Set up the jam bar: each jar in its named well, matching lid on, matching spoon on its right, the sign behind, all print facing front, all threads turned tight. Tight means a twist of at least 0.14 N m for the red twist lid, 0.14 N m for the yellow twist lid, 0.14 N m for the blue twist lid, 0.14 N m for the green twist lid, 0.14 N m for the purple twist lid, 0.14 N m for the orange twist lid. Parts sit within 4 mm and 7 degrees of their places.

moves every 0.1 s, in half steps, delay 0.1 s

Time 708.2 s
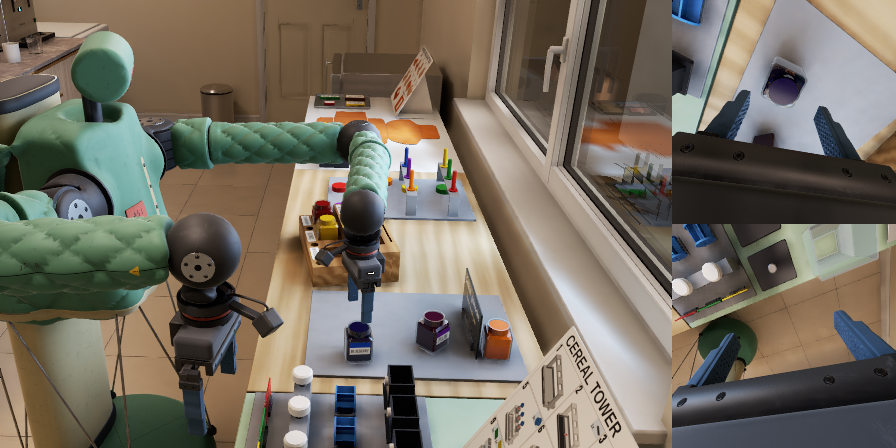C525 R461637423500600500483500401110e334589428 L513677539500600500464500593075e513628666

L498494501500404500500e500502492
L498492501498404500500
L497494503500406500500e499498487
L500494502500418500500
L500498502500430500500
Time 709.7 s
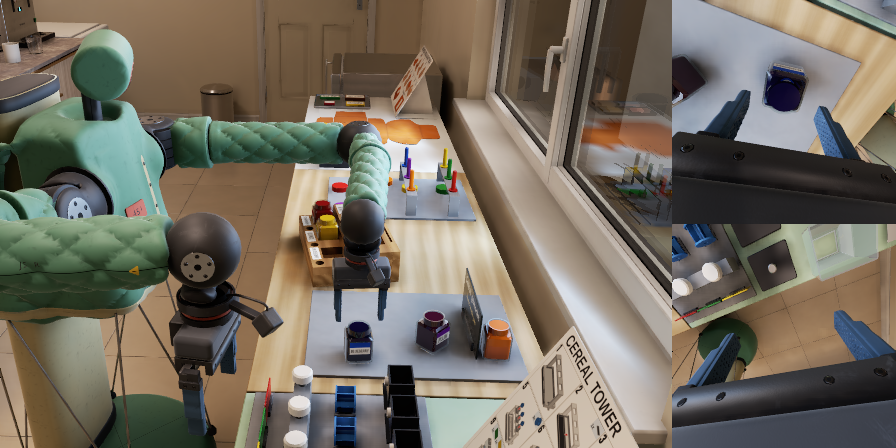C525 R461637422500600500483500401110e334588427 L513682539500600500400500493075e513629666

L498510501
L498526501498502500500
L500546502
L500556502
L498546501e501524488
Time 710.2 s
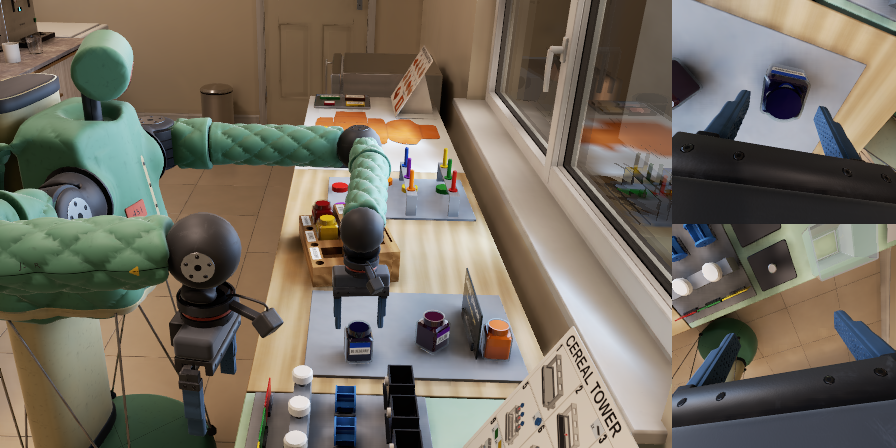C525 R461637422500600500483500401110e334588427 L513688539500600500400500494075e513633666

L498526501500500500468e499512485
L500508502e499510485
Le500508490
hold
hold
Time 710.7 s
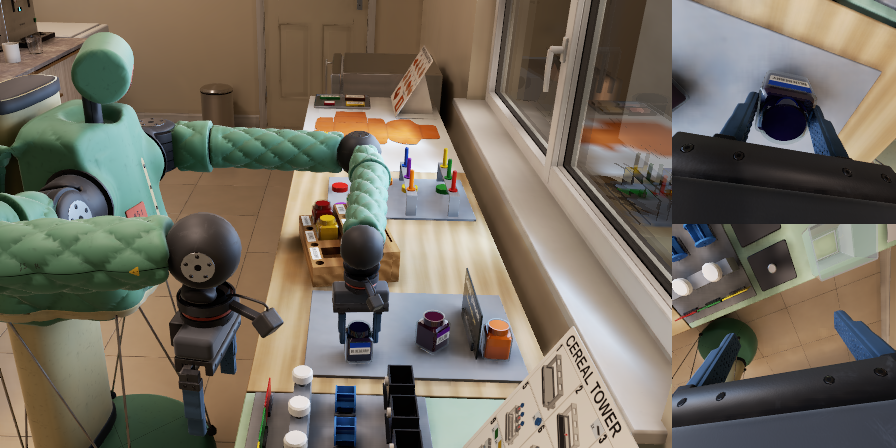C525 R461637422500600500483500401110e334589428 L513695539500600500400500494055e513635666

L498498501
L498496501
L498482501
L498464508
L495440532500502500500
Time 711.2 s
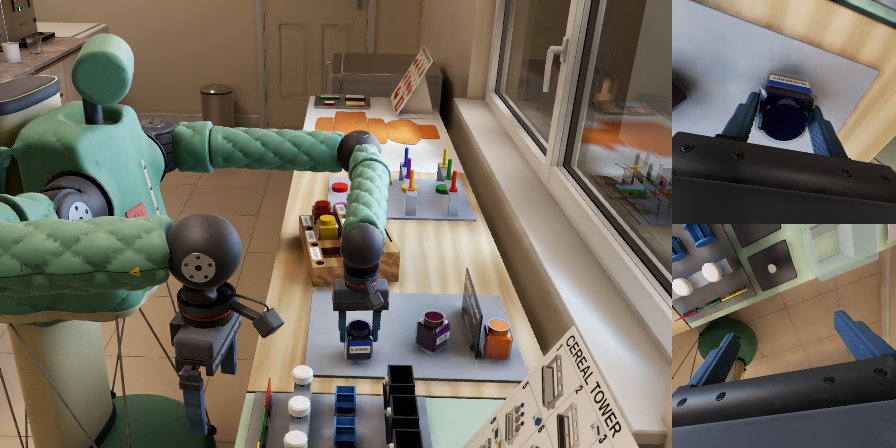C525 R461637422500600500483500401110e334589428 L513694539500600500400500494055e513635666

L490422559500506500500
L487426587500520500500
L484444603500534500500e496478587
L483460607500548500500e492488593
L484470603500558500500e489498590
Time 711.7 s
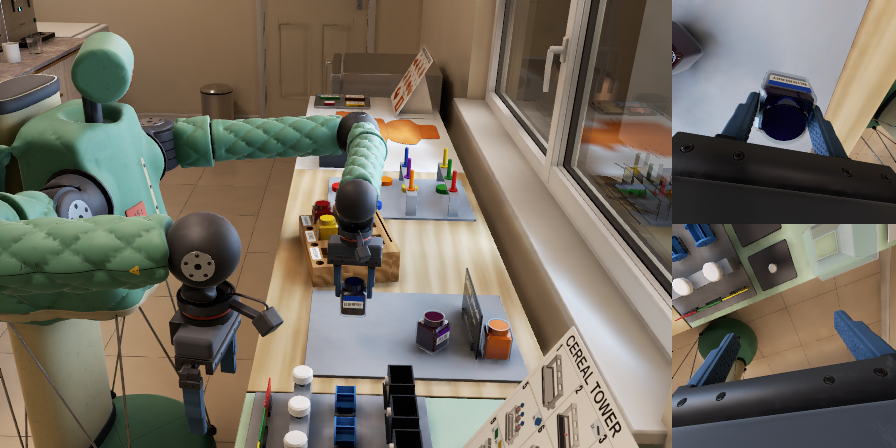C525 R461637423500600500483500401110e334589428 L510677560500600499401500513055e513628684

L484478601502564500500e486502587
L484480601502564500500e482500586
L484482601502564500500e478504591
L484484603500566500500e474510594
L484484603500564500500e469508587
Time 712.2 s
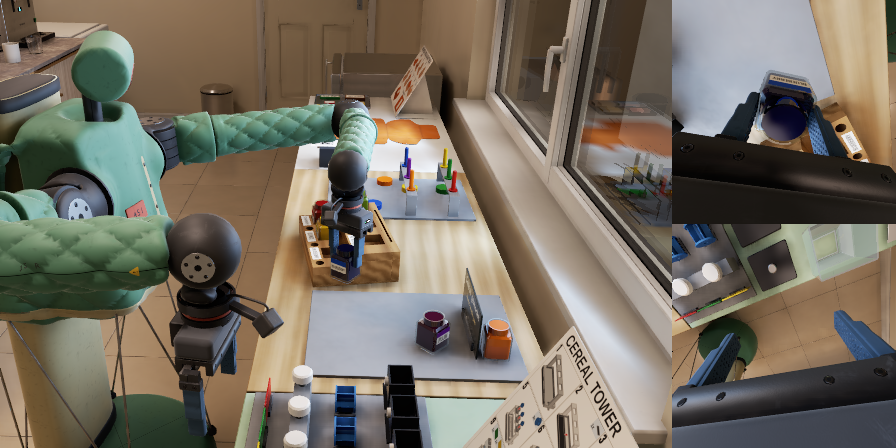C525 R461637422500600500483500401110e334589427 L506673587500600500426500567055e508627710

L485484605500564500500e464508592
L483484605502564500500e460506591
L483488607502560500500e455510594
L482500611500546500500e446518598
L484508611500530500500e439516601
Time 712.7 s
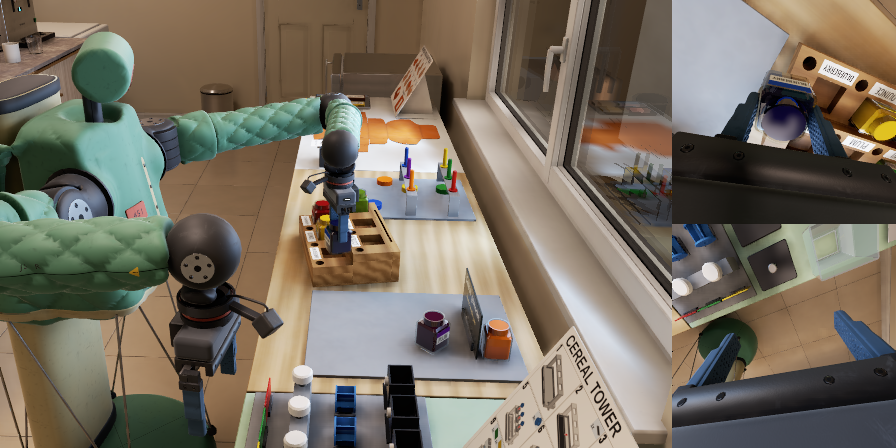C525 R461637422500600500483500401110e334589427 L502670615500600500474500597055e497629737

L485532589500514500500e449526576
L491542555e467526544
L496542526e485520519
L498530508
L500508500
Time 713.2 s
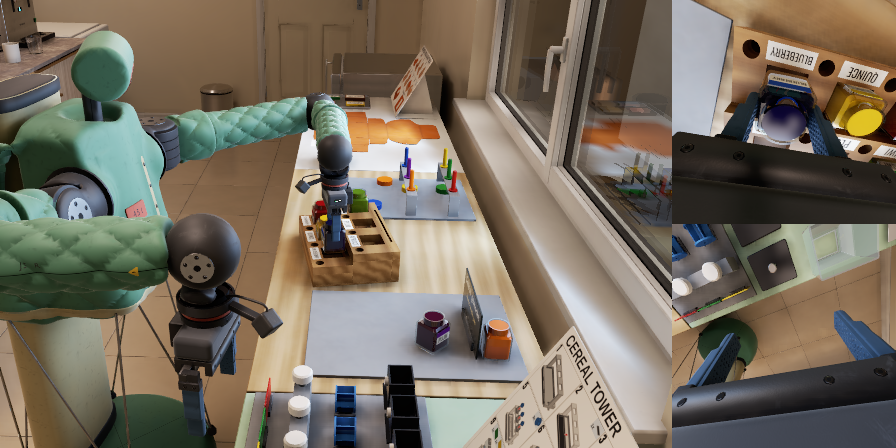C525 R461637422500600500483500401110e334589427 L499680632500600500483500599055e484634756

L498500501500500500500
L497496503
hold
hold
hold
L498496500
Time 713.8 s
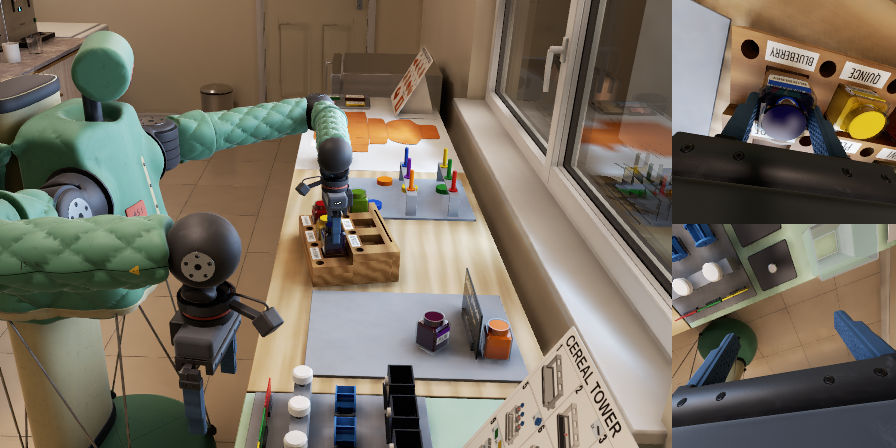C525 R461637423500600500483500401110e334589427 L499681632500600500483500599055e484635756

L498496500
hold
L500496502
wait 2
L498498501500502500500
L495500503
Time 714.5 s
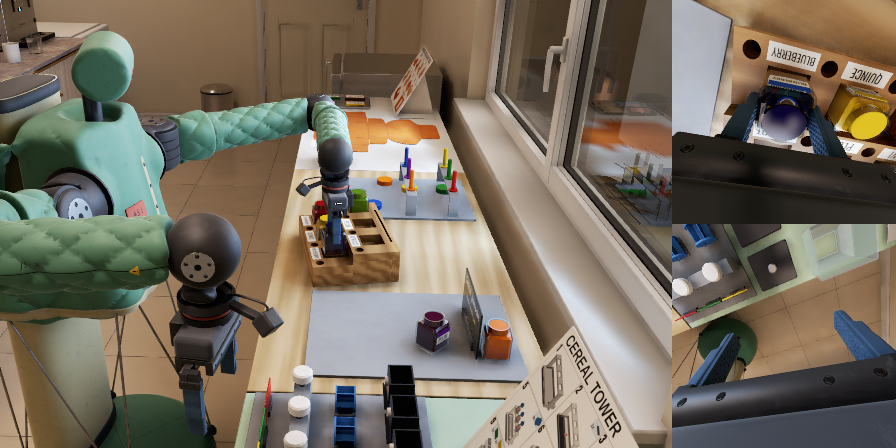C525 R461637423500600500483500401110e334589427 L500681631500600500483500599055e484635756

L495502503
L495504503
L498506501
L500508502
L498508501
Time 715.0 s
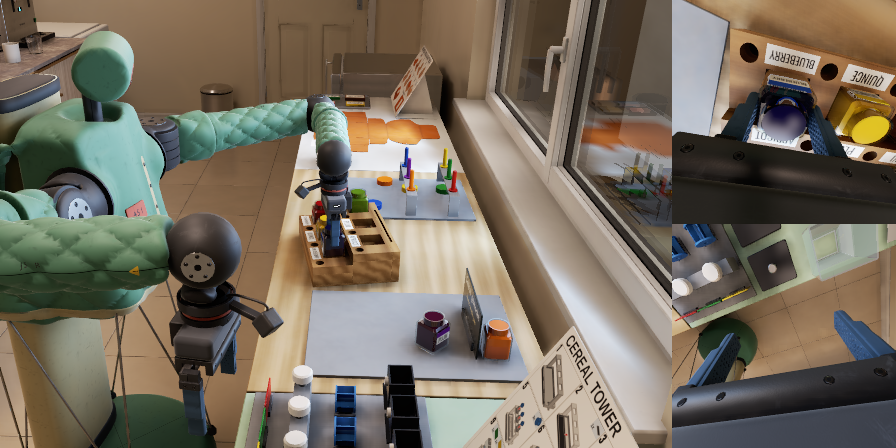C525 R461637423500600500483500401110e334589427 L499683631500600500484500599055e484636756

L498508501
L498508501
L498508501
L497506503
L497506503
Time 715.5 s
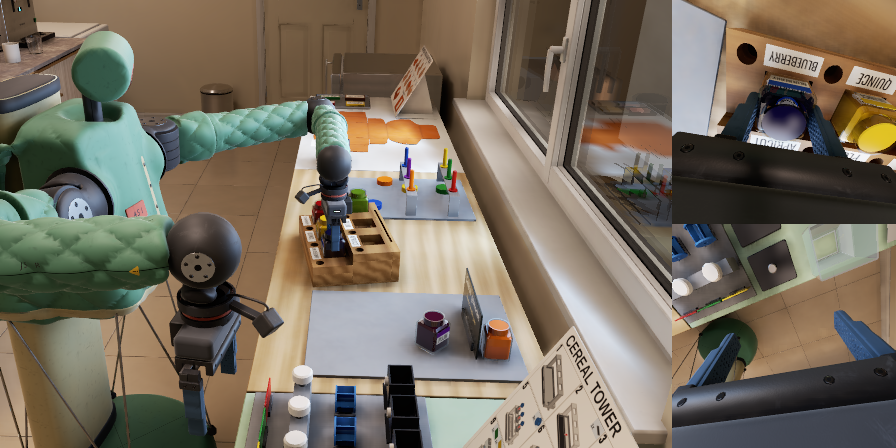C525 R461637423500600500483500401110e334589427 L499687631500600500484500599055e484637756

L498506501
hold
hold
L500496502
hold
hold
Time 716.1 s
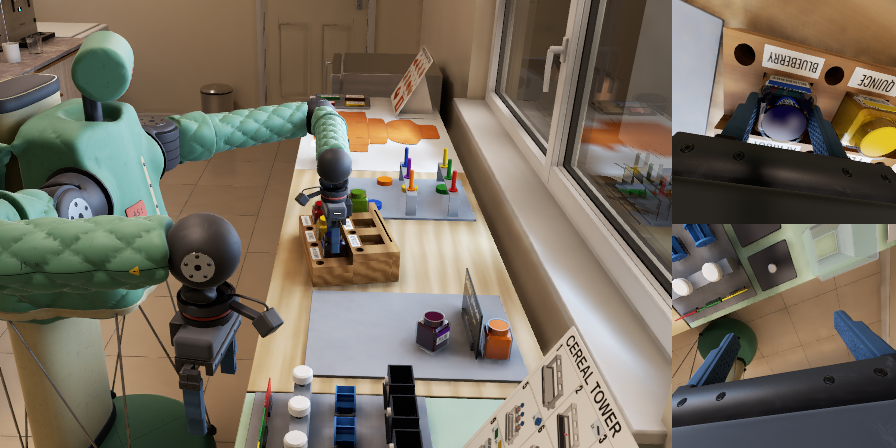C525 R461637422500600500483500401110e334589427 L499688631500600500484500599055e484638756

L498496501
hold
L498498501500500500514
hold
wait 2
L500492502
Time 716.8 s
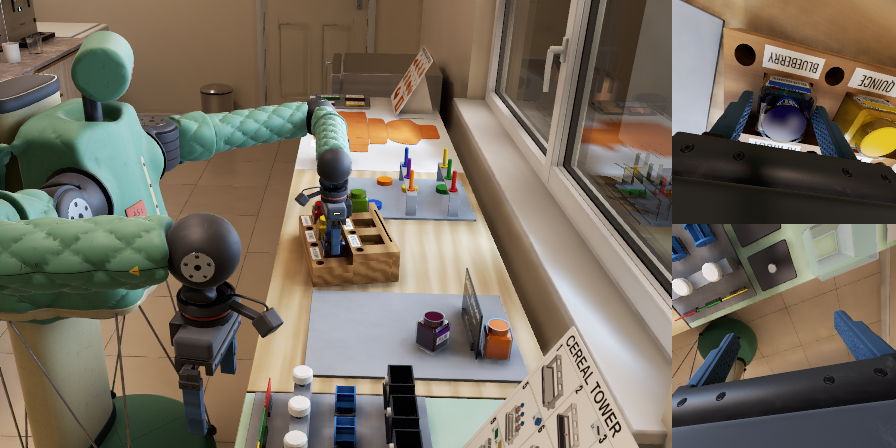C525 R461637422500600500483500401110e334589427 L499688631500600500484500599069e484638756

L498482501
L500462498
L507434489
L520422470
L539428439500496500500e550466430
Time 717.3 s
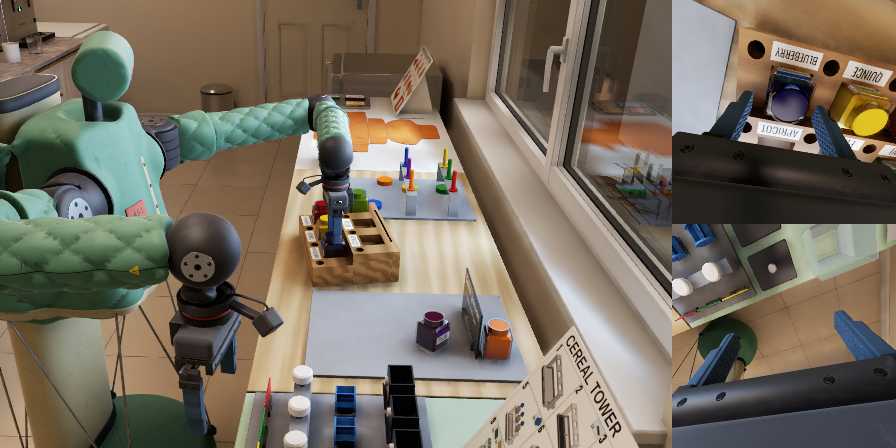C525 R461637423500600500483500401110e334589427 L500677629500600500484500599069e485635755

L555448416500490500506e558470409
L563466406500482500500e561478397
L564484404500476500500e556490394
L564490404499472498500
L562502404499472498500
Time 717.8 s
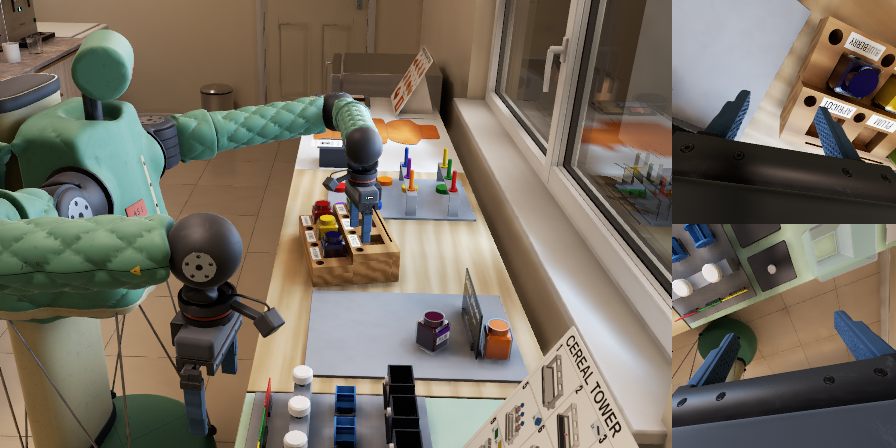C525 R461637422500600500483500401110e334588427 L516667605499600500469499595075e499627732

L564502402499472498500
L564508404500470500500
L564510404500470500500e531500388
L564510404499472498500
L564510404499474498500
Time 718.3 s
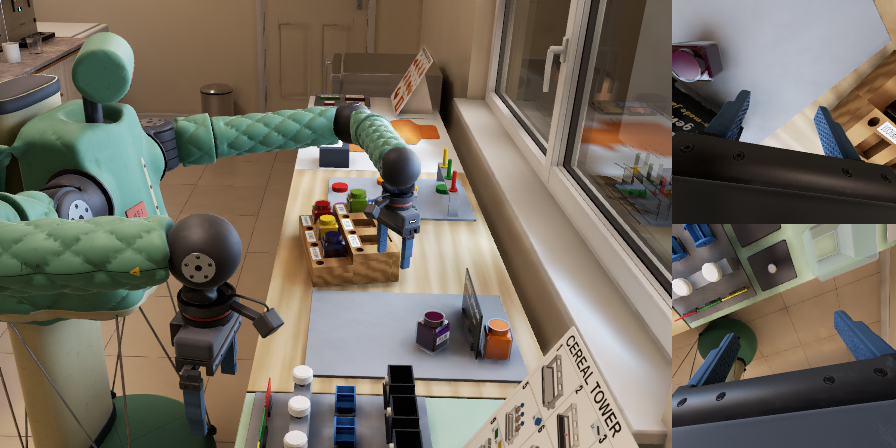C525 R461637422500600500483500401110e334589428 L534669578499600501445499583075e509626704

L564514404499478498500
L561522408499484498500e513512386
L554530418499490498500e506514395
L541540440e503520418
L524548467
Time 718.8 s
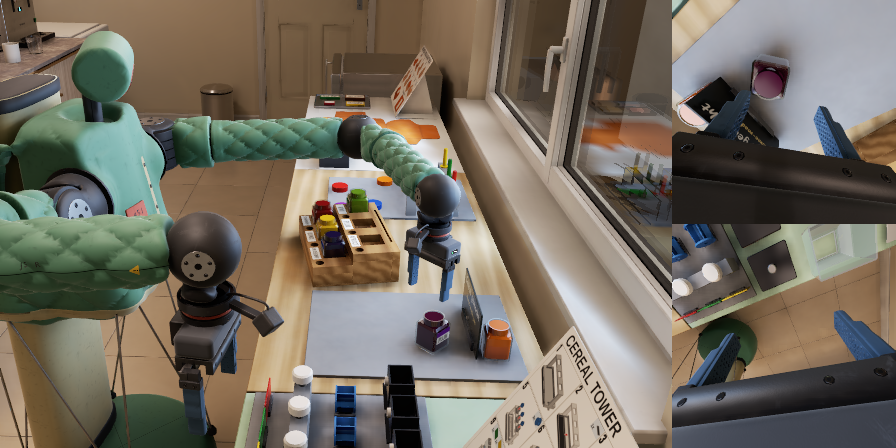C525 R461638422500600500483500401110e334589428 L550676553499600500433499574075e513627676

L511532488
L501524502
hold
hold
hold
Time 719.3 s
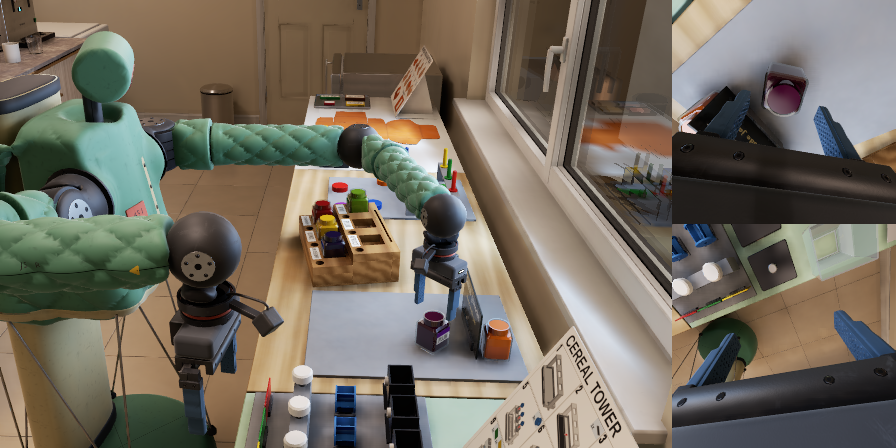C525 R461637423500600500483500401110e334589428 L553683550500600500432500574075e513632671

hold
hold
hold
L497496505
hold
hold
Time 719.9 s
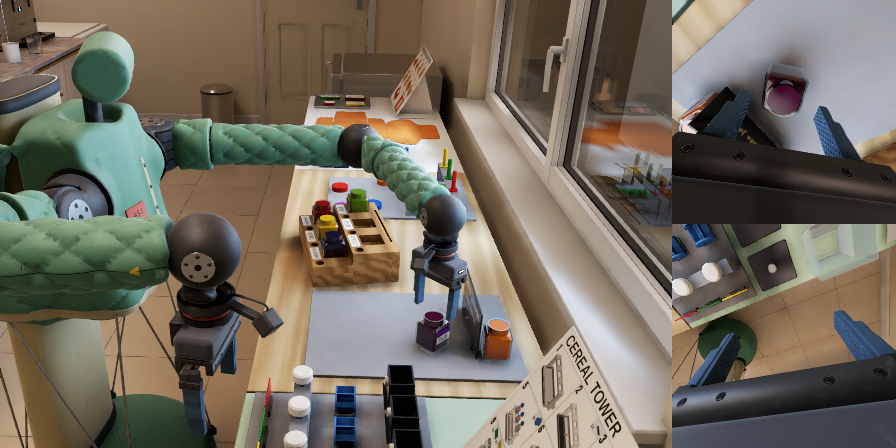C525 R461637422500600500483500401110e334589428 L553683550500600500433500574075e513632671

hold
L500484502
L500470502500504500500
L499470504500520500500
L497476503500538500500
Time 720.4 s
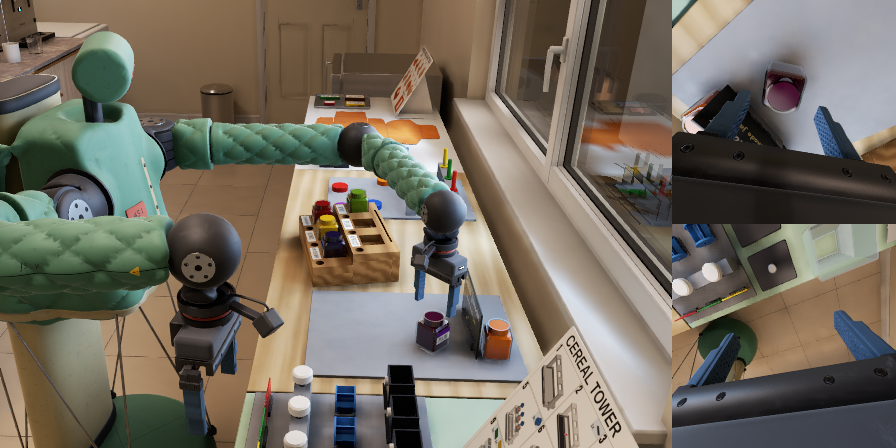C525 R461637422500600500483500401110e334589427 L553680550500600500433500575075e513631671

L498484501500562500500e499500485
L500488502500584500500e500498484
L500492502500594500500e499500487
L498494501500596500500e499504485
L498492501500598500500
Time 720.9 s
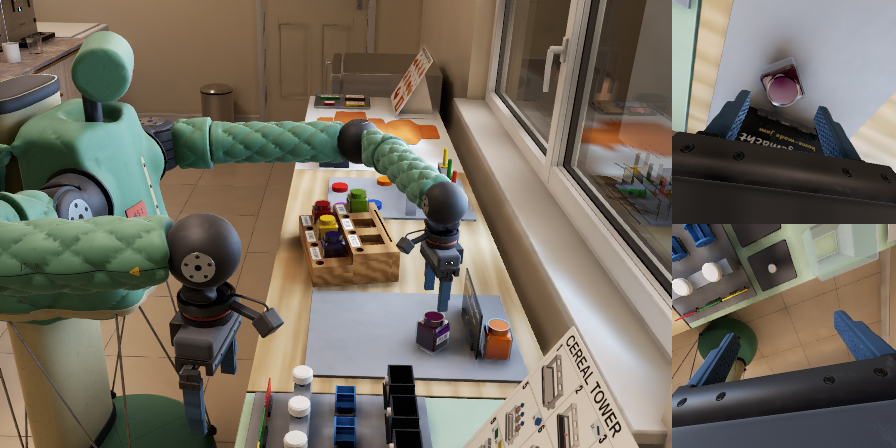C525 R461637422500600500483500401110e334589427 L553676550500600500490500599075e513629671

L500492502500594500500
L500494502500586500500e500506484
L497498503500568500500
L497510503498544500500
L500524502498524500500
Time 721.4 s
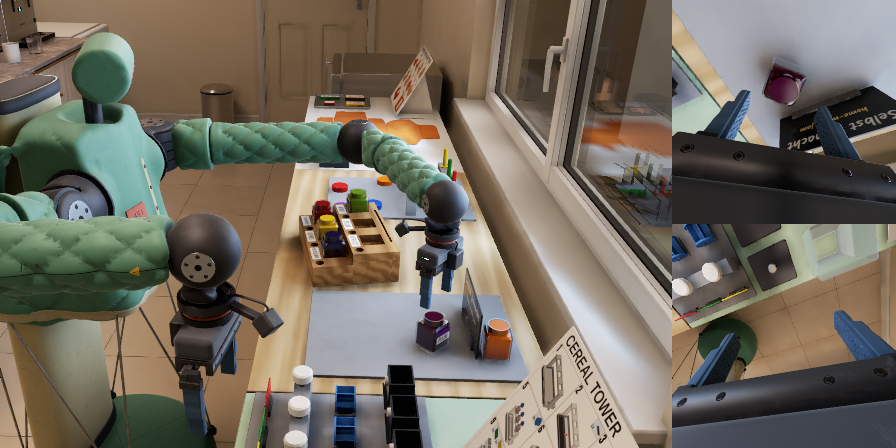C525 R461637422500600500483500401110e334589428 L553676550500600500566500575075e513629670

L500528502500510500500
L500522502
L498510501
hold
hold
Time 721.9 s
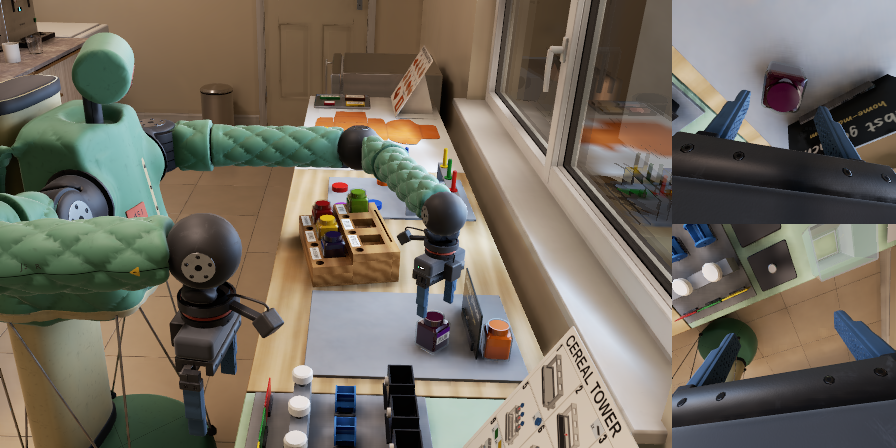C525 R461637422500600500483500401110e334589428 L553682550500600500574500567075e513633671

hold
L500510502
L500526502500498500500e501516486
L498546501e501522488
L498554501
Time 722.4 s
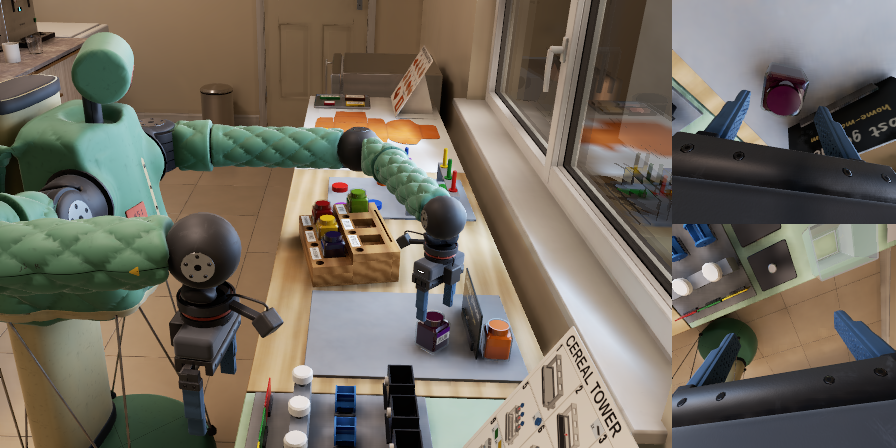C525 R461637422500600500483500401110e334589428 L553685550500600500573500568075e514634671

L500546502
L500526502498498500468
L497510503
L497500503500500500500
hold
